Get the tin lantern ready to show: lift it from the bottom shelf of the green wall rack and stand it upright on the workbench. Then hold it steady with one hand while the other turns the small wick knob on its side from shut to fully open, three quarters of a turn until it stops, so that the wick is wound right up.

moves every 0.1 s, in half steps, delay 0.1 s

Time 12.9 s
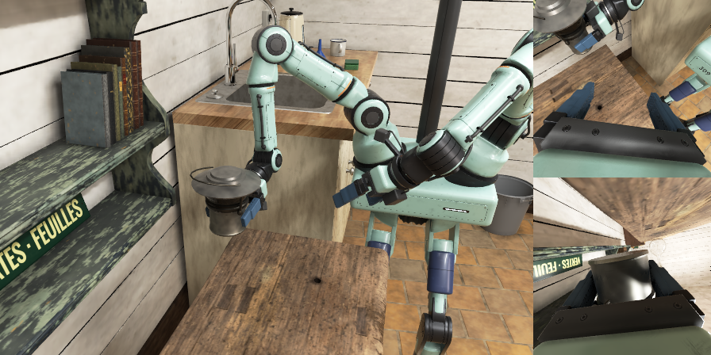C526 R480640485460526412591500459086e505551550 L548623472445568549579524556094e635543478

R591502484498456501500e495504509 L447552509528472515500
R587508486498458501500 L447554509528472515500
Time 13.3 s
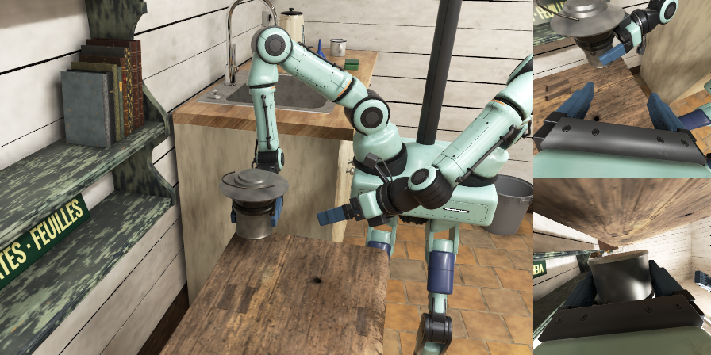C526 R496641482485526404599501485086e504552551 L538633474431553549566519573094e633554471

R516554498 L448552506528472515500
R506550500 L448552506528472515500
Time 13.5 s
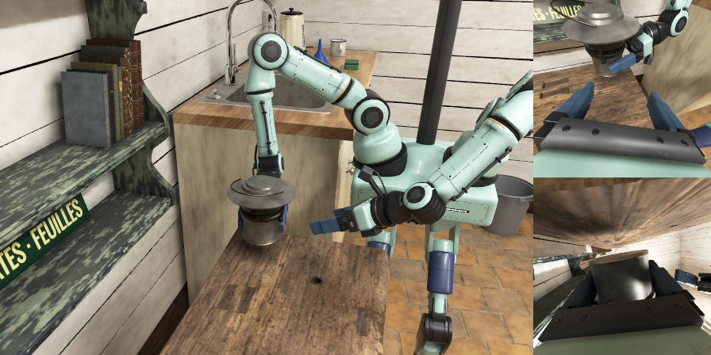C526 R499646481491526404600501490086e502556550 L534637474425545547558514580094e632560467

R500536500 L450552505528472515500
R500524500 L454550504528474515500
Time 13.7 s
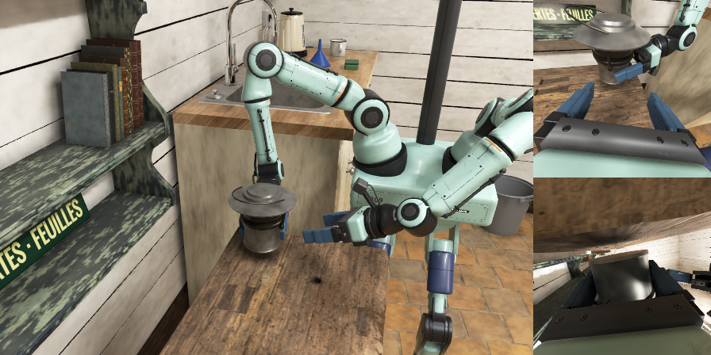C526 R499652481491526404600501491086e498563550 L528643475417536543549508587094e632573461

R500510500 L462540503522478512500
L473528502516484508500
